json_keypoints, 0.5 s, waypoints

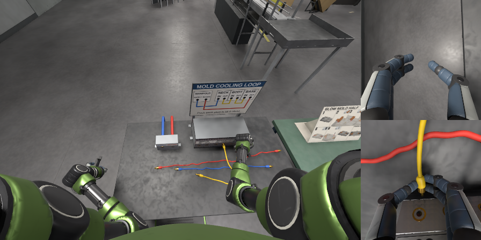R 464 -468 22, 8 4 -100, -6 100 4, 11, tips 0 -13 144, 12 14 147, -12 14 147. L 359 500 141, 47 47 -75, -11 -81 -58, 30, tips 0 24 145, 12 -23 147, -12 -23 147. Base. Camera 105 -4 977, 57 -3 -82, -6 -100 0
{"right": {"points": [453.8, -472.9, 141.0, 464.5, -483.4, 21.0, 462.7, -452.8, 22.0], "thumb": [0.0, -13.4, 144.0], "index": [11.5, 14.4, 146.6], "middle": [-11.5, 14.4, 146.6]}, "left": {"points": [302.2, 443.4, 230.6, 356.2, 479.4, 126.7, 361.5, 519.7, 155.2], "thumb": [0.0, 23.9, 145.3], "index": [11.5, -22.8, 146.8], "middle": [-11.5, -22.8, 146.8]}, "base": [0.0, 0.0, 0.000]}

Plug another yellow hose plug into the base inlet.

{"right": {"points": [422.9, -431.4, 190.4, 433.3, -435.1, 70.5, 433.1, -415.0, 71.6], "thumb": [0.0, 15.8, 126.5], "index": [11.5, -11.6, 134.0], "middle": [-11.5, -11.6, 133.9]}, "left": {"points": [301.7, 443.6, 230.7, 355.7, 479.4, 126.7, 361.0, 519.9, 155.4], "thumb": [0.0, 23.8, 145.0], "index": [11.5, -23.2, 146.5], "middle": [-11.5, -23.2, 146.5]}, "base": [0.1, 0.0, 0.000]}
